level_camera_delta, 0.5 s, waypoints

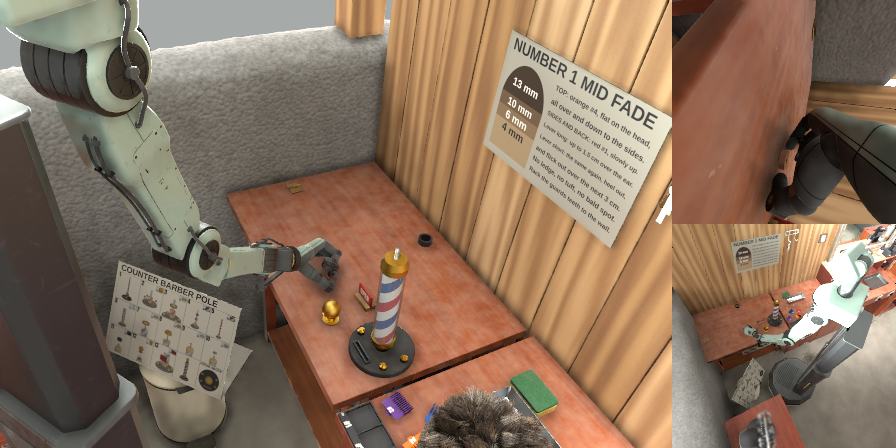R 55 1070 1063, 80 59 -11, 13 0 99, 27, tips 22 24 128, 22 88 130, 8 53 89, -13 48 79. Base. Camera 1836, 3 64 77, 100 -5 0

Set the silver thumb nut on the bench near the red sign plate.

R500450499502506516499t500501500i500499500m500500500r500500500 B500500500
